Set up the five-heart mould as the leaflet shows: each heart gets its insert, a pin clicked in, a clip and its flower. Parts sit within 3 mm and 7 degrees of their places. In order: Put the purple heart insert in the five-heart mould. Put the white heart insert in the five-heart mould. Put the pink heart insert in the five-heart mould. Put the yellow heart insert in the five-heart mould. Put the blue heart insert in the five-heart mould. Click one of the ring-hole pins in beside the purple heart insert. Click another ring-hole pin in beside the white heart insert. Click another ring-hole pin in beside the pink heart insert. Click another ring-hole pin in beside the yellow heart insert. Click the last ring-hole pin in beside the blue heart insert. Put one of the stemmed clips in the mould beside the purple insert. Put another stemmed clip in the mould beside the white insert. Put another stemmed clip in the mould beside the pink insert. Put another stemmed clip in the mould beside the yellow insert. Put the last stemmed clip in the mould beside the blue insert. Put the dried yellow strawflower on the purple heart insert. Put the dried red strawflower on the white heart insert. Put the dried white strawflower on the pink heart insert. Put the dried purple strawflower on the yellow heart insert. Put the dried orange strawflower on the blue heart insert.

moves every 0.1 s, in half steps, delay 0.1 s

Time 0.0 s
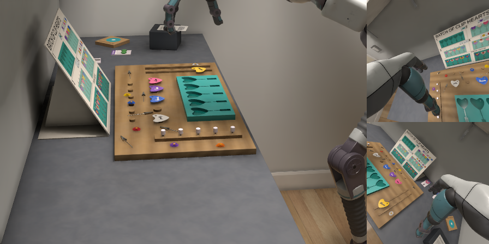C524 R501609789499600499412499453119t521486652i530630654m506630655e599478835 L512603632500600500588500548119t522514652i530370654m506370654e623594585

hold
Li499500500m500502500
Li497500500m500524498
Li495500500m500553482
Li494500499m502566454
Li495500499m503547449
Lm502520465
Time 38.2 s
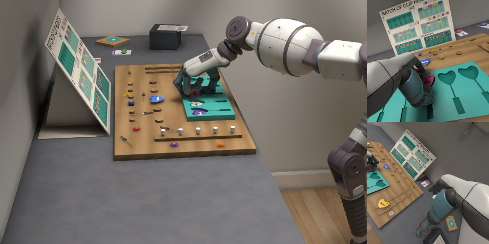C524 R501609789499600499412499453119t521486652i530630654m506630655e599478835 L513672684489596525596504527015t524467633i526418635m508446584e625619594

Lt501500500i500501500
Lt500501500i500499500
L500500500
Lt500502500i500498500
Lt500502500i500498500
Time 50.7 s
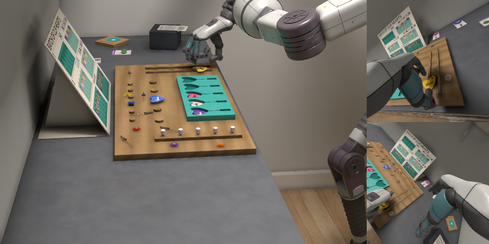C524 R501609789499600499412499453119t521486652i530630654m506630655e599478835 L520669752491599496589510545029t524477633i525408635m508446593e586619657

hold
hold
hold
L500508500
L499518499500502500500
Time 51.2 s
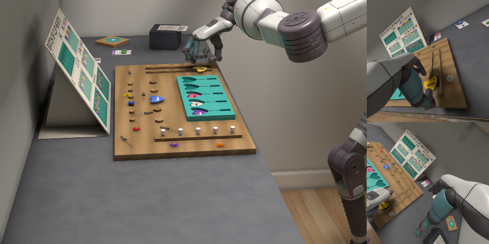C524 R501609789499600499412499453119t521486652i530630654m506630655e599478835 L520670752490599496589511545029t524477633i525408635m508446593e587619657

L497524497e507518502
L497524497e511526503
L499520499e514530506
L500512500e511526506
L501506501e507514504
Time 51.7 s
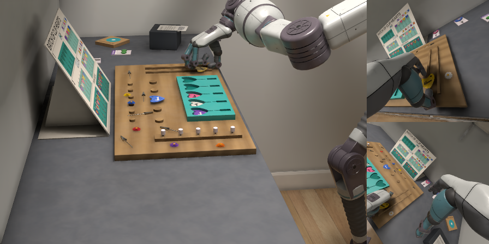C524 R501609789499600499412499453119t521486652i530630654m506630655e599478835 L519675751490599496589511544029t524477633i525408635m508446593e590626658

Le503506503
hold
L500504500499500499500
hold
Lt500498500i500502500
Lt500495500i500505500
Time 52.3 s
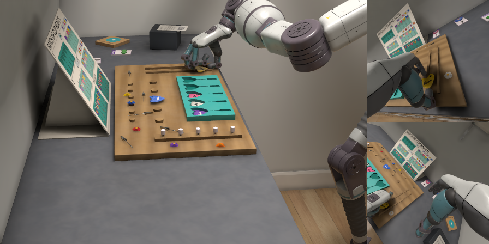C524 R501609789499600499412499453119t521486652i530630654m506630655e599478835 L519675751490599495589511544029t524477633i525408635m508446593e590626658

L500502500
Lt500495500
L501502501i500504501
Li500504501
Lt500498500i500504501
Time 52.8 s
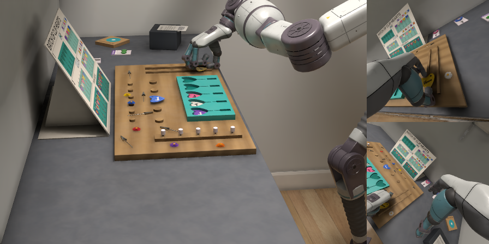C524 R501609789499600499412499453119t521486652i530630654m506630655e599478835 L519675752490599495589511544020t524470633i525413635m508446593e590626658

Lt500498500i501505500
Lt500497500i501505500
L501502501t500497500i501505500
Lt500501500i500501500m500500499
L500502500t500499499i500502499m500500497
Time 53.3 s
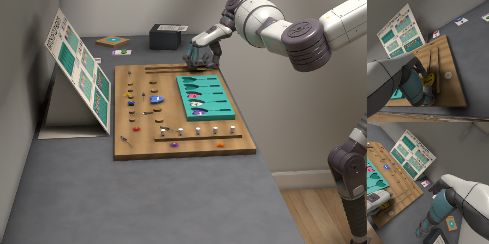C524 R501609789499600499412499453119t521486652i530630654m506630655e599478835 L519675752490599495589511544016t524468633i526417635m508446593e590626658

Lm500501496
Lt500497499i500503499m500500496
Lm500500496
Li500504499m500500497
Lm500500497
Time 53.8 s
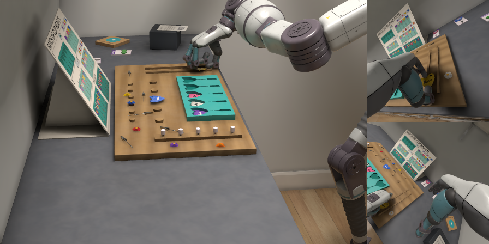C524 R501609789499600499412499453119t521486652i530630654m506630655e599478835 L519675752491599495589511544016t524468633i526417635m508446587e590626658

L500500500m500499498
L500494500
L499488499
L487478493501502501500
L474474481504506502500
L452474460508510500500e500480450
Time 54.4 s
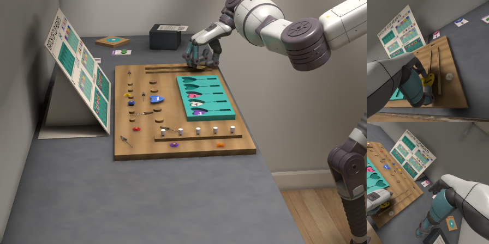C524 R501609790499600499412499453119t521486652i530630654m506630655e599478835 L517671751490599496590511543016t524468633i526417635m508445585e589624656

L435476440511514500500e506478431
L429484419516518502500e517482413
L435496405516520502500e530490400
L451500390517520503500e543496391
L469498383518520502500e556498384
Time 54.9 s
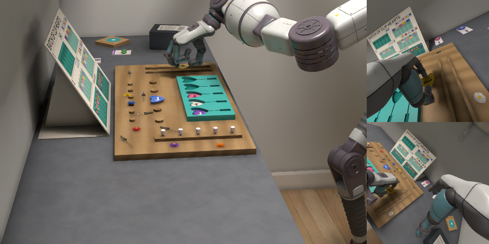C524 R501609789499600499412499453119t521486652i530630654m506630655e599478835 L501667731490599508595508530016t524467633i526417635m508445585e595620633

L501500381518520499500e569502377
L527502386517520500500e578504379
L546508409516518499500e581506396
L554510435513514499500e572506419
L544512462510510499500
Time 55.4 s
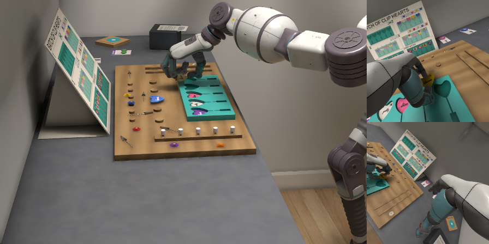C524 R501609789499600499412499453119t521486652i530630654m506630655e599478835 L506668704492597523599505513016t524467633i526417635m508445585e614620605

L529514481506506497500
L513506493
L504504499
hold
hold
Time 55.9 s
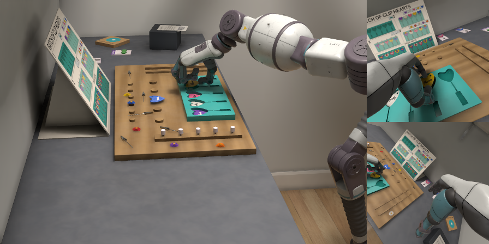C524 R501609789499600499412499453119t521486652i530630654m506630655e599478835 L511670700494596527599503510016t524467633i526417635m508445585e618621601

L501506501500504500500
L501510501501506501500
L500512500
L499508499
L500504500
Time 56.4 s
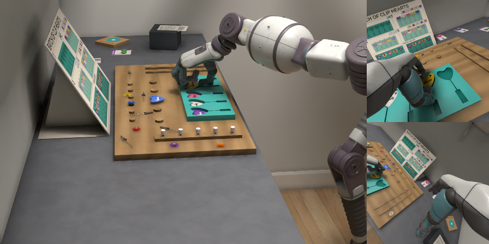C524 R501609789499600499412499453119t521486652i530630654m506630655e599478835 L512672700494596528600504507016t524467633i526417635m508445585e619622601

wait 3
Lt500499500i500502500
Lt500499500i500501500
Lt500501500i500499500
hold
Lt500502500i500498500
Lt500502500i500498500
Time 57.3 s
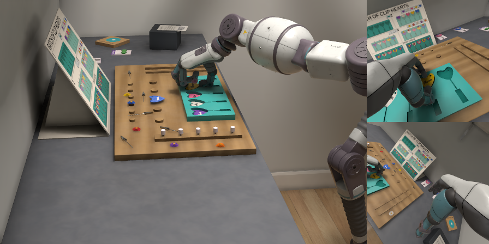C524 R501609789499600499412499453119t521486652i530630654m506630655e599478835 L512672700494596528600504507017t524468633i526417635m508445585e619622601

Lt500505500i499495500
Lt500508501i499493500m500500504
Lm500500506
Lt500505500m500500506
Lm500500504
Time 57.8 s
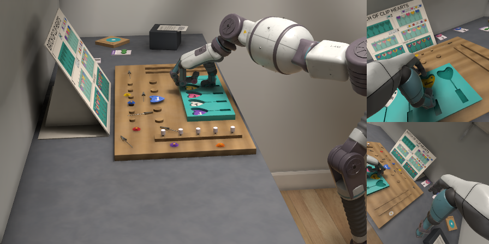C524 R501609789499600499412499453119t521486652i530630654m506630655e599478835 L512672700494596528600504507028t524476634i525409635m508445590e619622601

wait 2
Lt499500500
hold
Lt500499500
hold
L500498500t500500502i500499500
L500492500
L493486496497500500500t500500501
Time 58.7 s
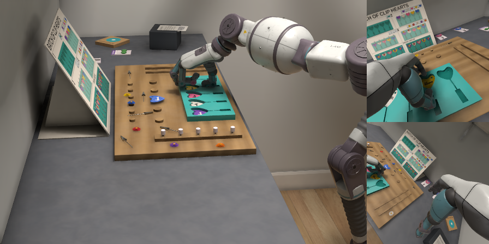C524 R501609789499600499412499453119t521486652i530630654m506630655e599478835 L512672700494596528600504507029t524477633i525408635m508446592e619622601

L483480488494500500500t500499499
L467482476490498498500e477470505
L449492463484498498500e469464510
L433498453482498498500e461462517
L424502445477496497500e457462524
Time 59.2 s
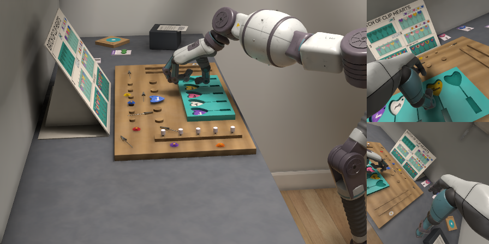C524 R501609789499600499412499453119t521486652i530630654m506630655e599478835 L505668695495598520600504508029t524476634i525408635m508446592e614616602

L424500445476496498500e458464529
L433504453480496499500e464472529
L450506465486498500500
L468506478489498500500
L485506487493498501500
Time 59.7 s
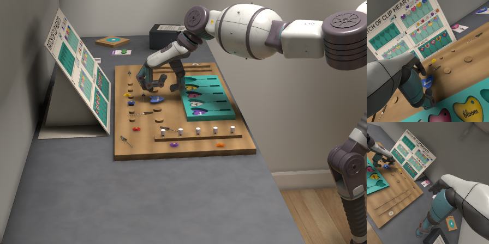C524 R501609789499600500412499453119t521486652i530630654m506630655e599478835 L486669680498600502599502510029t524476634i525408635m508445592e603608610

L495502494
L499500499
hold
hold
hold
L501508501
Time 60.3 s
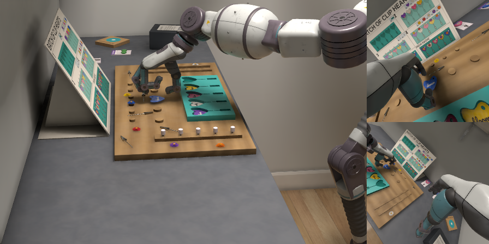C524 R501609789499600499412499453119t521486652i530630654m506630655e599478835 L484670679497600500599503511029t524476634i525408635m508445592e603608610

L501516501
L500520503
L499520501
L500516500
L500512497
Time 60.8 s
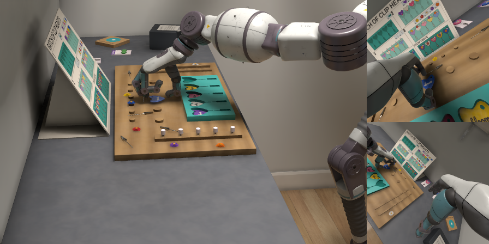C524 R501609789499600499412499453119t521486652i530630654m506630655e599478835 L484674680497600500599503511029t524476634i525408635m508445592e603610611

L497506497
L496502498
L493498501
L493500501
L496500498
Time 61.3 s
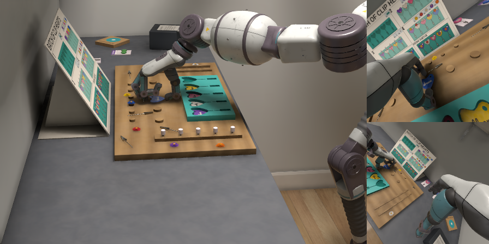C524 R501609789499600499412499453119t521486652i530630654m506630655e599478835 L483675679497600500599503511029t524476634i525408635m508445592e603611612

L499500499
hold
Lt500497500i500503500
Lt500496500i500505500
Li501505500
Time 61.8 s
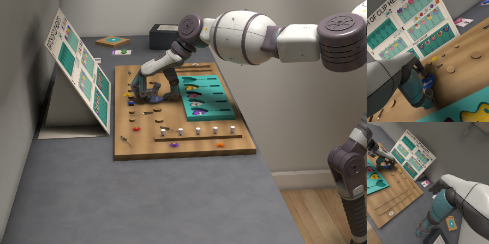C524 R501609789499600499412499453119t521486652i530630654m506630655e599478835 L483675679497600500599503511027t524475634i525409635m508445592e603611612

Lt500496500i501505500
Lt500496500i501505500
Li500505500
Lt500497500i500505500
Lt500501499i500501499
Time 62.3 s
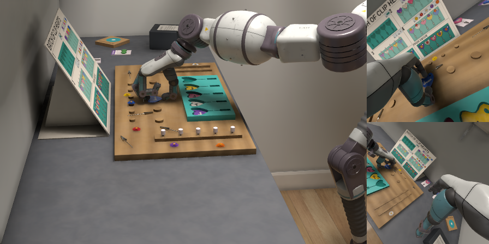C524 R501609789499600499412499453119t521486652i530630654m506630655e599478835 L483675679497600500599503511018t524470634i526417636m508445592e603611612

Lt500499498i500502498m500500498
Lm500501496
Lt500497499i500503499
Lt500499500i500502500m500500496
Lm500500496
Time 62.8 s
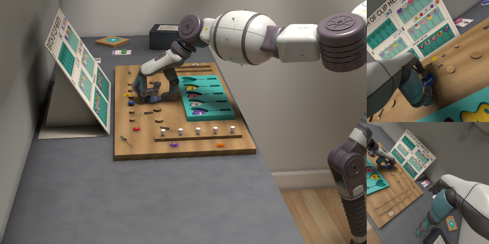C524 R501609789499600499412499453119t521486652i530630654m506630655e599478835 L483675679497600500599503511016t524468632i526418634m508446589e603611612

hold
Lm500499497
L500498500
L500490500t500499500i500503499m500499498
L504480504i500502500e497486494
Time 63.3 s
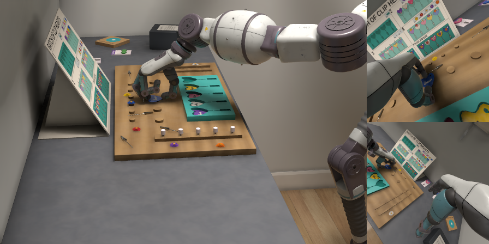C524 R501609789499600499412499453119t521486652i530630654m506630655e599478835 L483674679497600500599503511017t524469633i526418635m508445583e603610612

L512474516503500500500e500486492
L523470533507502502500m500500501e505494490
L537470551511504500500e510504490
L549478566514506500500e513512490
L556490577517506500500e516522493
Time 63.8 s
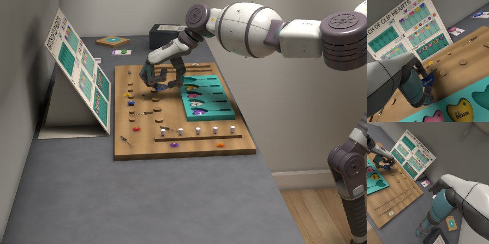C524 R501609789499600499412499453119t521486652i530630654m506630655e599478835 L491667690496600508600504509016t524468633i526418635m508445584e605610609

L560500581518506502500i500503499m500500499e517532498
L560500581520506501500t500497500i500504499m500500498e517534500
L556506577518506499500e514534503
L548510565516506499500m500501500
L535514549511506500500i501504498
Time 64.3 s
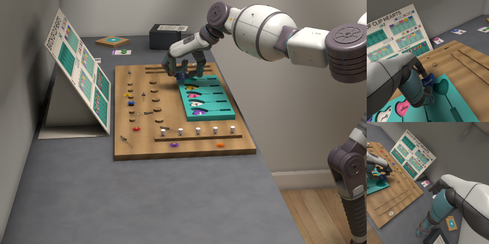C524 R501609789500600499412499453119t521486652i530630654m506630655e599478835 L506668712495597524600504504016t524468634i526419635m508445582e609619610

L522512532508504500500m500500501
L512510516t500498499i500503499
L505504506i500503499
L501502501501500499500
hold
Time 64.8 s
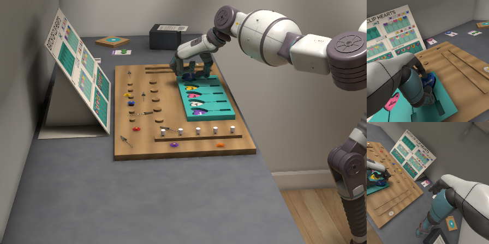C524 R501609789499600499412499453119t521486652i530630654m506630655e599478835 L509669717496596528600504502016t524468634i526419635m508445583e610622611

hold
L497506500
L497512500
L500512500
L500508500
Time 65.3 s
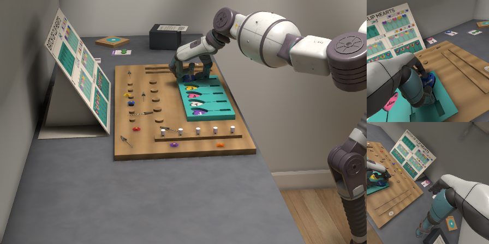C524 R501609789499600499412499453119t521486652i530630654m506630655e599478835 L509671717496596528600503502016t524468634i526419635m508445583e610623611

hold
L500502500
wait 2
Lt500499499i500502499
Lt500501500i500501500
Li500499500
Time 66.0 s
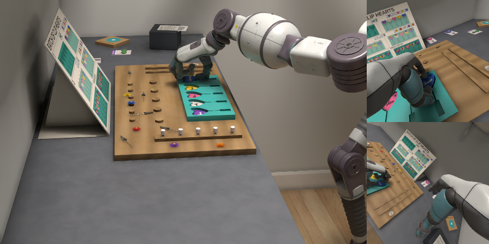C524 R501609789499600499412499453119t521486652i530630654m506630655e599478835 L509672717496596528600503502016t524468634i526419635m508445583e610624611

hold
Lt500502500i500498500
Li500498500
Lt500507502i499494500
Lt500509501i499492500m500501505
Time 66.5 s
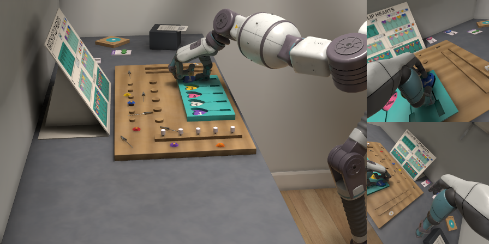C524 R501609789499600499412499453119t521486652i530630654m506630655e599478835 L509672717496596528600503502019t524470633i526416635m508445583e610624611

Lt500510501m500500507
Lt500508500m500500507
Lt500505499m500500504
Lm500500503
Lt500501500
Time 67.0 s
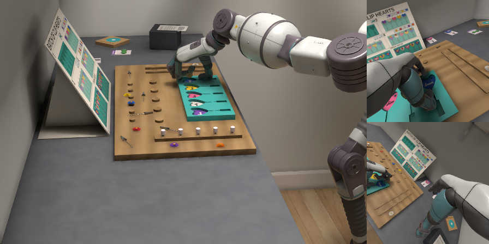C524 R501609789499600499412499453119t521486652i530630654m506630655e599478835 L509672717496596528600503502032t524480633i525409635m508446591e610624611

Lt501500500
Lt501499500
Lt500498500
Lt499497501
L500496500t499494501i500504500
L499488499t499491500i501507500
L500478492499500501500t499489500i501510500e497482489
